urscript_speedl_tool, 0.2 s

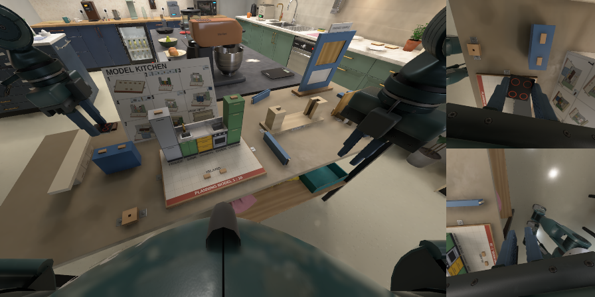R 265 235 201, 0 100 1, 49 1 -87, 16. L -337 249 315, 13 99 2, -20 0 98, 39. Base. Head 0 47. Camera 467, 0 73 68, 100 0 0

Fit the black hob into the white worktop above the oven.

speedl(in_tool([0.000, 0.000, 0.000, 0.00, 0.00, 0.00]), a=5) # right
rq_move(219) # right
speedl(in_tool([-0.263, 0.037, -0.077, -0.06, 0.02, -0.14]), a=5) # left
rq_move(187) # left
set_base([0.000, 0.000, 0.00])
set_head([0.00, 0.00])
